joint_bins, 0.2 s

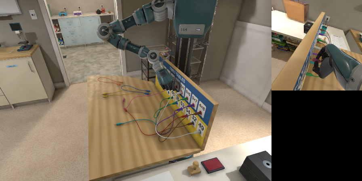R joints 44 66 -103 138 -2 -38 89, 262 -47 175, -16 38 -91, 91 42 1, 1, tips 18 35 106, 19 56 107, 6 45 63, -11 43 56, -22 42 51. Torso joints 858. Base. Camera 1073 -39 689, -80 -23 -55, -26 97 -4

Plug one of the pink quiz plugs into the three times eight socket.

122 125 131 130 122 120 134 1 129 135 123 130 121 123 128 128 128 128 128 128 128 128 128 128 128 128 128
